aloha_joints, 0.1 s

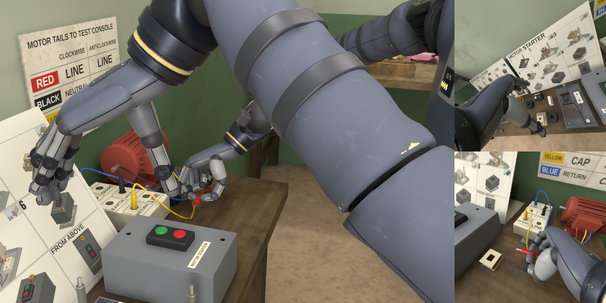R joints 51 52 -80 112 22 -48 101, 532 -131 822, 11 49 -87, 98 -21 1, 0, tips 18 36 106, 19 58 108, 6 45 63, -10 42 56, -22 42 51. L joints 66 48 -42 107 54 -95 40, 578 261 1067, 0 0 -100, -100 0 0, 96, tips 15 12 123, 21 -106 124, 4 -106 125, -13 -107 122, -28 -104 102. Torso joints 680. Base. Camera 451 658 1275, 3 -92 -39, -100 -3 1
[1.149, 0.844, -0.733, 1.863, 0.948, -1.662, 0.699, 1.00, 0.015, 0.012, 0.123, 0.021, -0.106, 0.124, 0.004, -0.106, 0.125, -0.013, -0.107, 0.122, -0.028, -0.104, 0.102, 0.895, 0.908, -1.391, 1.961, 0.383, -0.834, 1.764, 0.00, 0.018, 0.036, 0.106, 0.019, 0.058, 0.108, 0.006, 0.045, 0.063, -0.010, 0.042, 0.056, -0.022, 0.042, 0.051, 0.680, 0.000, 0.000, 0.000]

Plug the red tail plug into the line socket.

[1.148, 0.844, -0.733, 1.863, 0.948, -1.662, 0.699, 1.00, 0.015, 0.012, 0.123, 0.021, -0.106, 0.124, 0.004, -0.106, 0.125, -0.013, -0.107, 0.122, -0.028, -0.104, 0.102, 0.907, 0.905, -1.396, 1.967, 0.378, -0.852, 1.745, 0.00, 0.018, 0.040, 0.104, 0.019, 0.053, 0.106, 0.006, 0.044, 0.063, -0.011, 0.043, 0.055, -0.021, 0.041, 0.051, 0.680, 0.000, 0.000, 0.000]
